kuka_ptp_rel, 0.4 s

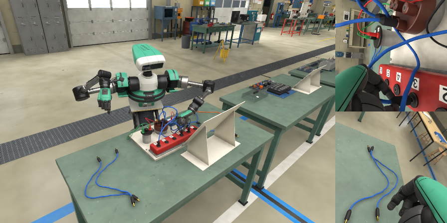R joints 81 76 -31 121 77 -100 43, 466 -323 285, 1 1 -100, 99 -14 1, 16, tips 15 25 124, 16 68 125, 6 44 74, -10 40 66, -21 39 60. L joints 96 65 -83 110 112 -48 -83, 544 140 123, 57 -16 -81, 27 96 0, 0, tips 15 -42 124, 15 -65 124, 6 -43 67, -10 -40 59, -21 -40 53. Torso joints 178. Base. Camera 1649 -332 917, -83 27 -48, 29 96 4

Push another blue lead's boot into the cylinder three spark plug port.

R: PTP_REL {A1 0.05, A2 -0.16, A3 -0.07, A4 -0.10, A5 -0.11, A6 -0.07, A7 -0.02}
R: GRIP(15.1)
L: PTP_REL {A1 -1.27, A2 -0.92, A3 1.16, A4 -2.41, A5 3.56, A6 -2.37, A7 -6.19}
L: SET_middle({middle_x 0.1, middle_y -1.2, middle_z -3.0})
L: SET_ring({ring_x -0.9, ring_y -1.6, ring_z -2.0})
L: SET_little({little_x -0.3, little_y -1.3, little_z -1.9})
